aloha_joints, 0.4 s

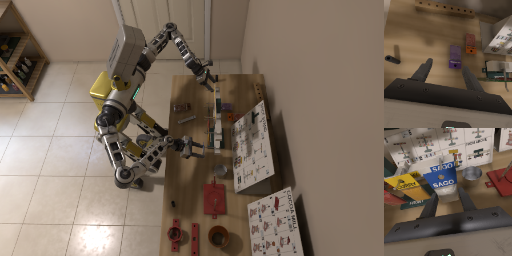R joints 79 52 -99 123 14 -55 -97, 520 -135 89, 83 24 -50, 27 -96 0, 49. L joints 111 77 -113 128 58 -62 -111, 464 301 135, 64 0 -77, 11 -99 9, 72. Torso joints 281. Base. Camera 720 -801 1402, -19 51 -84, 95 30 -4
[1.934, 1.349, -1.965, 2.243, 1.010, -1.083, -1.943, 0.66, 1.386, 0.916, -1.736, 2.140, 0.236, -0.964, -1.694, 0.45, 0.281, 0.000, 0.000, 0.000]

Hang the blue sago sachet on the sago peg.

[1.934, 1.349, -1.965, 2.243, 1.010, -1.083, -1.943, 0.66, 1.387, 0.862, -1.729, 2.044, 0.256, -0.923, -1.708, 0.43, 0.281, 0.000, 0.000, 0.000]
